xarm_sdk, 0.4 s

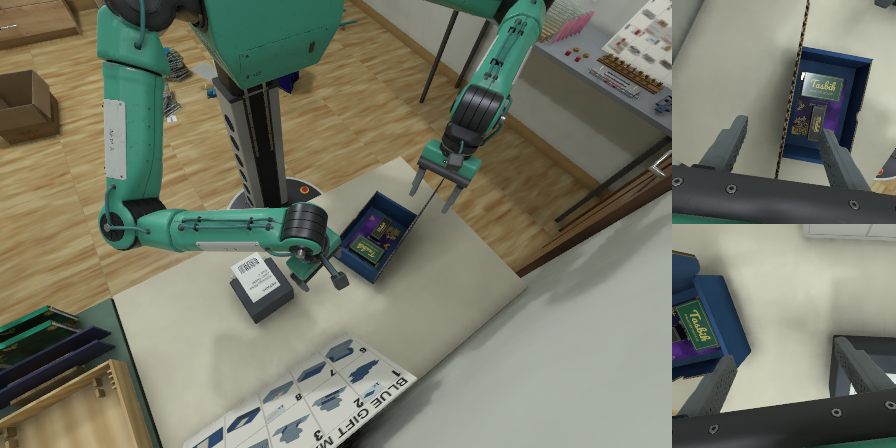R 552 -184 961, 6 17 -98, 18 -97 -16, 97. L 591 86 1075, 14 -25 -96, -95 -29 -6, 70. Base. Camera 749 -365 1613, -36 37 -86, 61 79 9
right.set_servo_cartesian([551.6, -184.0, 961.4, -170.8, -5.2, 9.5])
right.set_gripper_position(749)
left.set_servo_cartesian([590.6, 85.9, 1075.2, -176.2, -16.0, -73.9])
left.set_gripper_position(540)
base.move(0.0, 0.0, 0.0)

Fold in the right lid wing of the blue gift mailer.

right.set_servo_cartesian([551.5, -182.8, 961.7, -170.9, -5.2, 9.5])
left.set_servo_cartesian([589.5, 85.8, 1063.3, -176.3, -16.0, -73.9])
base.move(0.0, -0.1, 0.0)
